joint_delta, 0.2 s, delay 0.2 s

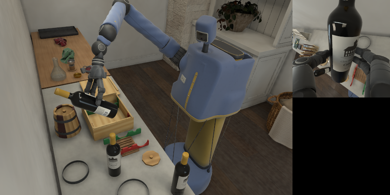R joints 133 22 -114 96 -38 23 -96, 846 140 459, 32 54 -77, 23 -84 -49, 68, tips 0 -44 176, 15 46 178, -15 45 178. Torso joints 618. Base. Camera 1026 990 1101, -39 -71 -59, -89 45 5

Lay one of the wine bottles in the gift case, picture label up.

R549500501489353631642485t500532491i500470494m500473494 B500500500
